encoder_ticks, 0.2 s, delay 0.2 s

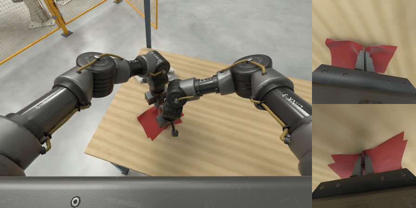R joints 70 7 -116 88 -55 -26 141, 455 -51 16, 14 7 -99, -46 89 0, 8. L joints 71 -10 -107 46 -68 -4 -5, 545 -6 50, -1 0 -100, 46 -89 0, 3. Torso joints 865. Base. Head 0 58. Camera 119 0 746, 53 0 -85, 0 -100 0
2848,2129,732,3053,1417,1753,3656,8,2861,1936,835,2572,1273,2006,1997,3,865,0,0,2048,2047,2708

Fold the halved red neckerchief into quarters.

2849,2127,732,3049,1413,1757,3657,3,2859,1933,833,2565,1276,2008,1993,5,865,0,0,2048,2047,2708
